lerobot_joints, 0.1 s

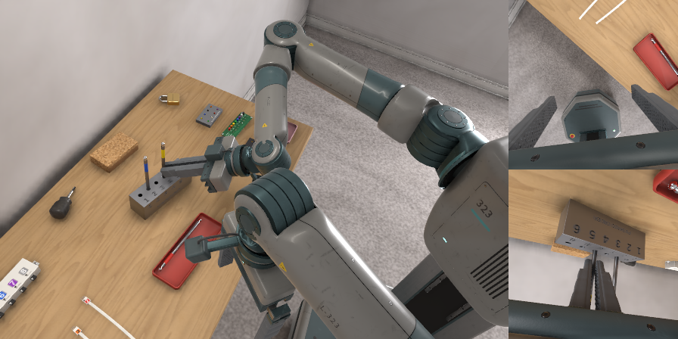R joints 88 71 -101 134 22 -96 -77, 592 -488 939, 68 -53 -50, 61 79 0, 7. L joints 108 1 -86 74 106 -98 75, 596 -102 1067, 0 0 -100, 0 -100 0, 128. Torso joints 620. Camera 780 91 1689, -39 -52 -76, -89 43 16
{"right_j1.pos": 88.1, "right_j2.pos": 71.0, "right_j3.pos": -100.9, "right_j4.pos": 134.3, "right_j5.pos": 22.1, "right_j6.pos": -95.8, "right_j7.pos": -76.9, "right_grip.pos": 5, "left_j1.pos": 107.6, "left_j2.pos": 0.6, "left_j3.pos": -86.5, "left_j4.pos": 73.8, "left_j5.pos": 106.1, "left_j6.pos": -98.3, "left_j7.pos": 75.0, "left_grip.pos": 100, "t1.pos": 620.4}

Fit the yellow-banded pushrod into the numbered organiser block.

{"right_j1.pos": 87.3, "right_j2.pos": 70.9, "right_j3.pos": -101.3, "right_j4.pos": 134.1, "right_j5.pos": 21.2, "right_j6.pos": -95.5, "right_j7.pos": -76.3, "right_grip.pos": 0, "left_j1.pos": 107.6, "left_j2.pos": 0.6, "left_j3.pos": -86.5, "left_j4.pos": 73.8, "left_j5.pos": 106.1, "left_j6.pos": -98.3, "left_j7.pos": 75.0, "left_grip.pos": 100, "t1.pos": 620.4}
